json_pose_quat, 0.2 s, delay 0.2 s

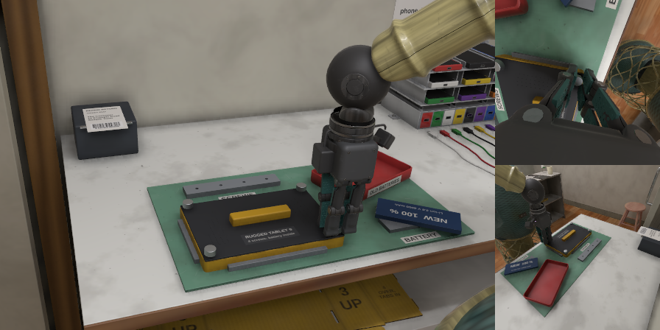R 571 -97 50, 0 0 -100, -100 8 0, 13. Camera -31 285 513, 82 -31 -47, -33 -94 5
{"arm": {"position": [0.571, -0.097, 0.050], "rotation": [0.001, 0.679, -0.734, -0.001], "gripper": 0.013}}

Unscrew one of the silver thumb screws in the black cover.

{"arm": {"position": [0.571, -0.096, 0.050], "rotation": [-0.002, 0.917, -0.398, 0.000], "gripper": 0.008}}
